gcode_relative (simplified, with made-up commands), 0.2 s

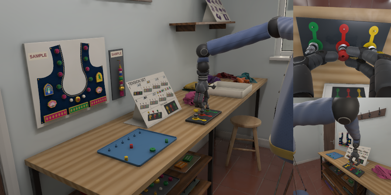R 729 -552 68, 0 0 -100, -2 100 0, 15, tips 0 -20 157, 15 18 160, -15 18 159. Camera 3 915 581, 61 -75 -26, -78 -62 -4

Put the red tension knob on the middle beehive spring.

G91 G1 X-1.4 Y0.3 Z0.5 A-0.4 B0.2 C-20.6 S0.2
